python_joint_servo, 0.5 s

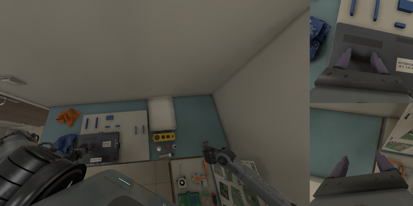R joints 45 57 -97 106 -38 -61 -21, 367 -345 178, 35 -31 -88, -64 -77 1, 80. L joints -16 60 -104 72 57 -26 -69, -26 540 68, 44 25 -86, 50 -87 0, 59. Torso joints 708. Base. Head 25 68. Camera 212 24 1015, 34 16 -93, 42 -91 0
right.servo_j([0.778, 0.999, -1.688, 1.846, -0.660, -1.057, -0.373])
right.gripper.move(0.080)
left.servo_j([-0.272, 1.054, -1.816, 1.253, 0.998, -0.455, -1.198])
left.gripper.move(0.059)
torso.move(0.708)
base.move(0.000, 0.000, 0.000)
head.move(0.437, 1.186)

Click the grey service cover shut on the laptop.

left.servo_j([-0.277, 1.112, -1.821, 1.327, 1.023, -0.453, -1.224])
left.gripper.move(0.075)
